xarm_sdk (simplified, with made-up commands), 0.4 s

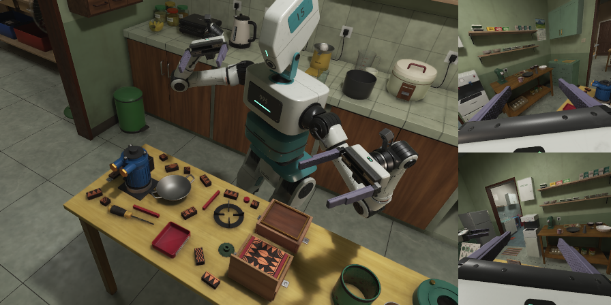R 389 -91 573, 69 72 -9, 67 -68 -30, 128. L 387 483 496, 95 -27 -14, -27 -96 0, 128. Base. Camera 922 794 1056, -47 -60 -65, -82 57 7
right.set_servo_cartesian([388.6, -91.3, 572.5, -107.4, -71.8, -27.3])
right.set_gripper_position(850)
left.set_servo_cartesian([387.4, 483.0, 496.3, -178.2, -81.7, -17.5])
left.set_gripper_position(850)
base.move(0.0, 0.0, 0.0)

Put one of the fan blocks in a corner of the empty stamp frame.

right.set_servo_cartesian([390.4, -89.5, 572.4, -107.7, -71.7, -27.0])
left.set_servo_cartesian([388.5, 484.1, 495.6, -178.7, -81.6, -17.0])
base.move(-19.2, 0.7, -2.1)
